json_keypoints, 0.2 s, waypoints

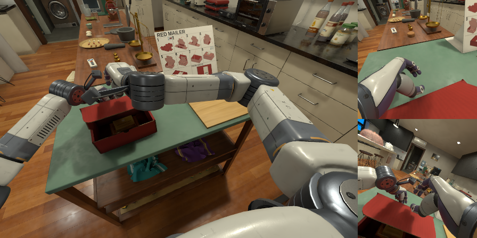R 567 0 1020, 54 29 -79, 82 5 57, 31, tips 15 24 124, 24 69 126, 6 70 126, -10 41 66, -21 39 60. L 724 27 855, 3 -53 -85, -100 -5 0, 32, tips 15 -23 125, 24 -70 125, 6 -70 125, -10 -40 66, -22 -39 59. Base. Camera 123 -32 1288, 63 -28 -72, -40 -91 0
{"right": {"points": [502.7, -34.8, 1115.1, 546.6, -1.6, 1005.5, 588.0, 0.7, 1034.4], "thumb": [14.9, 24.1, 124.0], "index": [23.8, 69.4, 125.8], "middle": [6.3, 69.7, 125.6], "ring": [-10.2, 40.6, 65.9], "little": [-21.1, 39.3, 59.5]}, "left": {"points": [720.0, 89.7, 957.1, 697.8, 25.3, 855.0, 749.3, 28.1, 855.1], "thumb": [14.7, -23.4, 124.7], "index": [24.0, -70.0, 125.5], "middle": [6.3, -70.1, 125.0], "ring": [-9.7, -40.1, 65.7], "little": [-21.5, -39.4, 59.0]}, "base": [0.0, 0.0, 0.000]}

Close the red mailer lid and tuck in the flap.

{"right": {"points": [495.8, -28.9, 1099.3, 540.1, 2.6, 989.4, 581.3, 5.4, 1018.4], "thumb": [15.1, 24.3, 124.0], "index": [23.7, 70.0, 125.3], "ring": [-10.3, 40.5, 65.5], "little": [-20.8, 39.3, 59.7]}, "left": {"points": [710.7, 94.9, 957.1, 689.1, 29.4, 855.6, 740.4, 32.8, 855.5], "thumb": [14.6, -23.2, 124.6], "middle": [6.3, -70.6, 125.1], "ring": [-9.8, -40.3, 65.0], "little": [-21.8, -39.5, 58.4]}, "base": [0.0, 0.1, 0.000]}
